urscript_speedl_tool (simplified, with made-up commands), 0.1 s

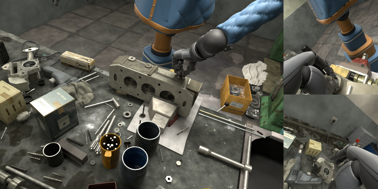R -236 280 799, 0 100 0, -87 0 -49, 96, tips 17 -13 122, 29 106 124, 6 107 125, -18 107 121. L 201 468 646, 0 100 0, 52 0 -86, 0, tips 22 -40 121, 25 -62 125, 6 -51 121, -13 -42 57. Camera 647, 6 68 73, 100 -9 0

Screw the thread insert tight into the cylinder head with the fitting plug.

right: speedl(in_tool([-0.003, 0.003, 0.001, 0.00, 0.00, 0.00]), a=5)
right: rq_move(0)
right: set_thumb([0.000, 0.000, 0.000])
right: set_index([0.000, 0.000, 0.000])
right: set_middle([0.000, 0.000, 0.000])
right: set_ring([0.000, 0.000, 0.000])
left: speedl(in_tool([-0.009, -0.001, -0.010, -0.03, 0.01, 2.00]), a=5)
left: rq_move(255)
left: set_thumb([0.000, 0.000, 0.000])
left: set_index([0.001, 0.017, -0.008])
left: set_middle([0.000, -0.014, 0.010])
left: set_ring([0.000, 0.000, 0.000])
